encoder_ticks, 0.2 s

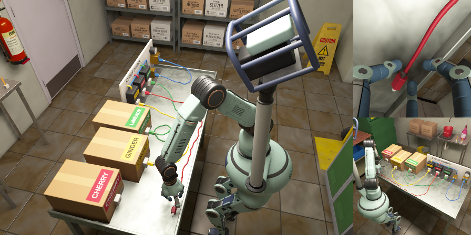R joints -52 35 111 2 35 -141, 223 365 33, -17 -1 -99, -97 -19 17, 38, tips 0 -27 146, 24 14 146, -24 14 147. Torso joints 275. Base. Camera -22 929 1154, 28 -67 -69, -92 -39 0
1461,2442,3316,2069,2452,444,38,0,-27,146,24,14,146,-24,14,147,275,0,0,2048

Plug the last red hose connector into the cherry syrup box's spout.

1465,2460,3301,2060,2473,456,38,0,-27,146,24,14,146,-24,14,147,275,0,0,2048
